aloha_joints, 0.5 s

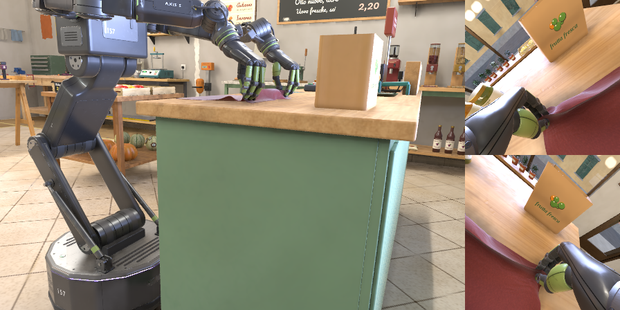R joints 81 21 -87 64 55 -60 52, 674 -112 900, -1 1 -100, 100 0 -1, 0, tips 16 40 124, 22 54 125, 4 52 125, -13 47 122, -28 49 110. L joints 78 21 -81 62 52 -61 48, 680 125 899, 0 0 -100, -100 0 0, 0, tips 15 -40 124, 21 -54 126, 4 -53 124, -13 -48 122, -28 -50 110. Torso joints 411. Camera 1068 -929 948, -46 86 -23, 88 48 2
[1.360, 0.368, -1.419, 1.087, 0.902, -1.071, 0.833, 0.00, 0.015, -0.040, 0.124, 0.021, -0.054, 0.126, 0.004, -0.053, 0.124, -0.013, -0.048, 0.122, -0.028, -0.050, 0.110, 1.412, 0.364, -1.522, 1.110, 0.963, -1.043, 0.901, 0.00, 0.016, 0.040, 0.124, 0.022, 0.054, 0.125, 0.004, 0.052, 0.125, -0.013, 0.047, 0.122, -0.028, 0.049, 0.110, 0.411]

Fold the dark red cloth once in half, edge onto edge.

[1.347, 0.362, -1.420, 1.072, 0.895, -1.056, 0.831, 0.36, 0.015, -0.015, 0.125, 0.021, -0.079, 0.126, 0.004, -0.080, 0.126, -0.014, -0.079, 0.124, -0.030, -0.078, 0.112, 1.401, 0.354, -1.522, 1.087, 0.959, -1.029, 0.895, 0.36, 0.015, 0.014, 0.125, 0.021, 0.077, 0.127, 0.004, 0.080, 0.126, -0.014, 0.079, 0.124, -0.031, 0.077, 0.112, 0.411]
